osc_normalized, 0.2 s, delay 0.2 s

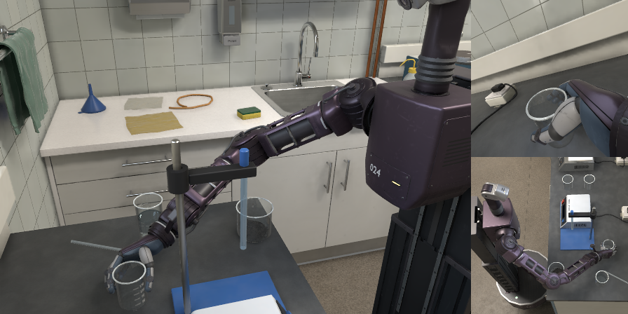R 649 -105 950, 32 80 -50, 94 -35 3, 62, tips 14 1 104, 18 74 106, 3 77 106, -11 79 103, -23 74 91. Camera 678 544 1546, -34 -83 -44, -93 38 0

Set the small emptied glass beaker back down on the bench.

[0.000, 0.000, 0.000, 0.000, 0.000, 0.000, -1.00, 0.000, 0.000, 0.000, 0.000, 0.000, 0.000, 0.000, 0.000, 0.000, 0.000, 0.023, 0.001, -0.001, 0.009, -0.007]
